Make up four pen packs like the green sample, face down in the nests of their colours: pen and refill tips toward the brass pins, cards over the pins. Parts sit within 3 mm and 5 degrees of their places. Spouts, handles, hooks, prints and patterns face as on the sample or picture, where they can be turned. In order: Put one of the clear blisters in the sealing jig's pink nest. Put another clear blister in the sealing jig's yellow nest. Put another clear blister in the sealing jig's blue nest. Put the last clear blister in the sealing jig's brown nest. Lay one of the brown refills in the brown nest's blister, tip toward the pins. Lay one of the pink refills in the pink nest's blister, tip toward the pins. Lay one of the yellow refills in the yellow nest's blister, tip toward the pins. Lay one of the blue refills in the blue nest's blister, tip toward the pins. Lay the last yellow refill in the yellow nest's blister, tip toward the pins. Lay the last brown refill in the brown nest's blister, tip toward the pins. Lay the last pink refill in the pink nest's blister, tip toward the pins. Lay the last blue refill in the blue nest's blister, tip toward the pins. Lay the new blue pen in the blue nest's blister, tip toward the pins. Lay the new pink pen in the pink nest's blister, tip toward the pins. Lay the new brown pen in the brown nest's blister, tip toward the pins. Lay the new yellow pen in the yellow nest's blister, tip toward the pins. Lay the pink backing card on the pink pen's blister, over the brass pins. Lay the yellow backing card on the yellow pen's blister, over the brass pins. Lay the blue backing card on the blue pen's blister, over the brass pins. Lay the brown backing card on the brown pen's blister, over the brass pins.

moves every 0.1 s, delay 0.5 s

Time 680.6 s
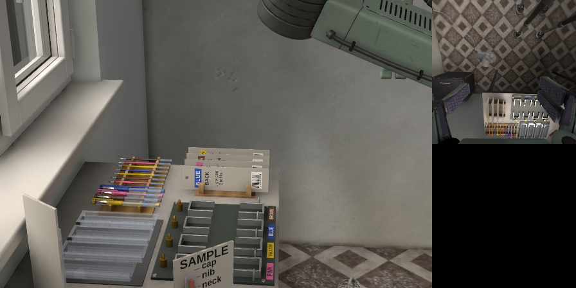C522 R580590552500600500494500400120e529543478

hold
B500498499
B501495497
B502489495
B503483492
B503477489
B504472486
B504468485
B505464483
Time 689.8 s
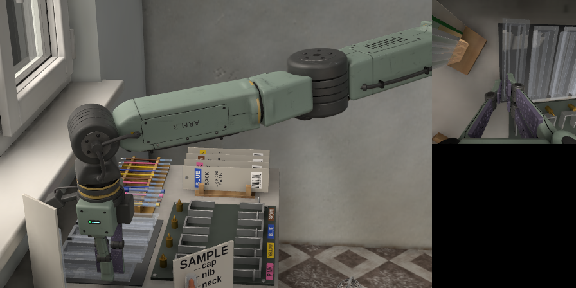C522 R458652478501599512510488599006e541582504

R500495500
R501488500
R505480500
R513477500
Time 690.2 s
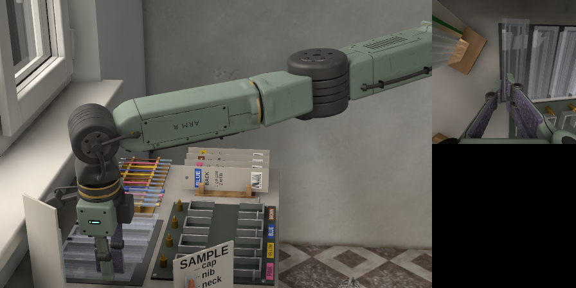C522 R458652478501599512510488599006e541582504

R526484500501499500500
R538492502502499500500
R547498503503500500500
R551499503504500500500e554506460
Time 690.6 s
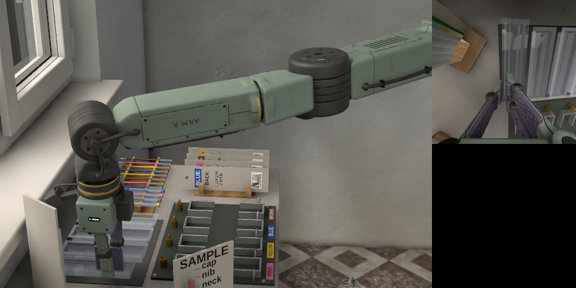C522 R458650478501599512510488599005e542581502

R552500503504500500500e553507467
R553501503504500500500
R553500503
R552501503503499500500
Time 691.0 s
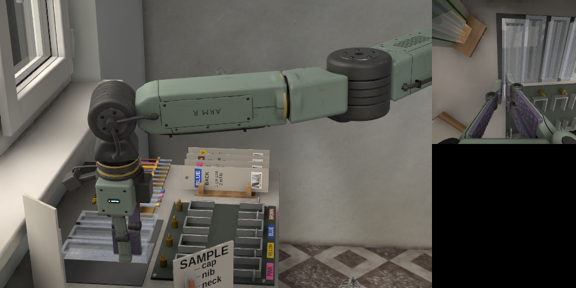C522 R468643478500599512509488599005e557577485

R544503503
R535507503503500499500
R521510502
R510511500
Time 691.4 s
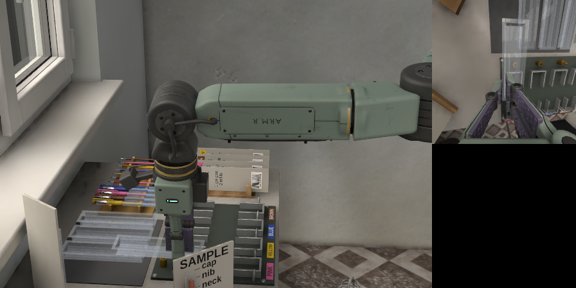C522 R489643480499599516510485598005e580579470

R502507500
R500504500
hold
hold
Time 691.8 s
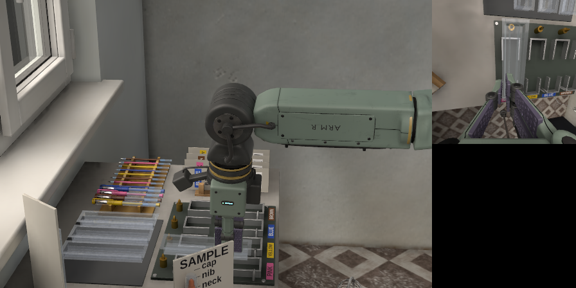C522 R507644481499598518509482598005e598580464

hold
hold
hold
R500501500
